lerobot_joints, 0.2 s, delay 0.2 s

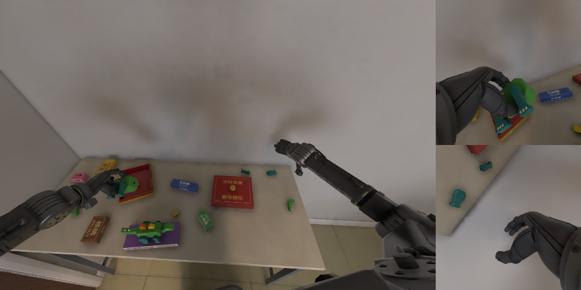R joints 19 56 -29 92 20 -40 -33, 585 -453 199, 47 -70 -53, 71 66 -24, 44, tips 13 11 104, 20 68 105, 5 68 105, -8 33 56, -18 33 51. L joints 36 74 -59 113 44 -20 55, 513 252 242, 22 -42 -88, -95 12 -29, 43, tips 13 -13 105, 19 -69 106, 5 -69 106, -7 -26 66, -16 -28 65. Torso joints 921. Base. Camera 134 -18 745, 70 -15 -70, -21 -98 0
{"right_j1.pos": 18.7, "right_j2.pos": 56.1, "right_j3.pos": -28.6, "right_j4.pos": 91.5, "right_j5.pos": 20.3, "right_j6.pos": -39.6, "right_j7.pos": -33.3, "right_grip.pos": 55, "right_thumb_x.pos": 12.6, "right_thumb_y.pos": 10.9, "right_thumb_z.pos": 104.2, "right_index_x.pos": 20.0, "right_index_y.pos": 67.5, "right_index_z.pos": 105.1, "right_middle_x.pos": 5.3, "right_middle_y.pos": 67.6, "right_middle_z.pos": 105.0, "right_ring_x.pos": -8.2, "right_ring_y.pos": 33.3, "right_ring_z.pos": 55.6, "right_little_x.pos": -18.0, "right_little_y.pos": 32.8, "right_little_z.pos": 50.5, "left_j1.pos": 35.5, "left_j2.pos": 73.7, "left_j3.pos": -59.0, "left_j4.pos": 112.9, "left_j5.pos": 43.6, "left_j6.pos": -19.6, "left_j7.pos": 54.8, "left_grip.pos": 54, "left_thumb_x.pos": 12.7, "left_thumb_y.pos": -13.0, "left_thumb_z.pos": 104.6, "left_index_x.pos": 19.3, "left_index_y.pos": -68.8, "left_index_z.pos": 105.5, "left_middle_x.pos": 5.4, "left_middle_y.pos": -68.9, "left_middle_z.pos": 105.7, "left_ring_x.pos": -7.3, "left_ring_y.pos": -25.7, "left_ring_z.pos": 66.0, "left_little_x.pos": -16.2, "left_little_y.pos": -27.5, "left_little_z.pos": 64.7, "t1.pos": 921.3, "forward.pos": 0.0, "left.pos": 0.0, "turn_left.pos": 0.0}

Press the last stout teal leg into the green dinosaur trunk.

{"right_j1.pos": 20.9, "right_j2.pos": 46.5, "right_j3.pos": -22.5, "right_j4.pos": 75.6, "right_j5.pos": 34.9, "right_j6.pos": -42.0, "right_j7.pos": -20.4, "right_grip.pos": 54, "right_thumb_x.pos": 12.7, "right_thumb_y.pos": 10.8, "right_thumb_z.pos": 104.2, "right_index_x.pos": 20.0, "right_index_y.pos": 67.6, "right_index_z.pos": 105.1, "right_middle_x.pos": 5.2, "right_middle_y.pos": 67.6, "right_middle_z.pos": 105.0, "right_ring_x.pos": -8.3, "right_ring_y.pos": 33.4, "right_ring_z.pos": 55.5, "right_little_x.pos": -18.1, "right_little_y.pos": 32.6, "right_little_z.pos": 49.8, "left_j1.pos": 35.5, "left_j2.pos": 73.7, "left_j3.pos": -59.0, "left_j4.pos": 112.9, "left_j5.pos": 43.6, "left_j6.pos": -19.6, "left_j7.pos": 54.7, "left_grip.pos": 35, "left_thumb_x.pos": 16.8, "left_thumb_y.pos": -53.7, "left_thumb_z.pos": 89.3, "left_index_x.pos": 17.8, "left_index_y.pos": -44.6, "left_index_z.pos": 99.5, "left_middle_x.pos": 5.0, "left_middle_y.pos": -45.5, "left_middle_z.pos": 97.6, "left_ring_x.pos": -7.5, "left_ring_y.pos": -25.8, "left_ring_z.pos": 65.8, "left_little_x.pos": -14.9, "left_little_y.pos": -28.1, "left_little_z.pos": 65.4, "t1.pos": 921.4, "forward.pos": 0.0, "left.pos": 0.0, "turn_left.pos": 0.0}
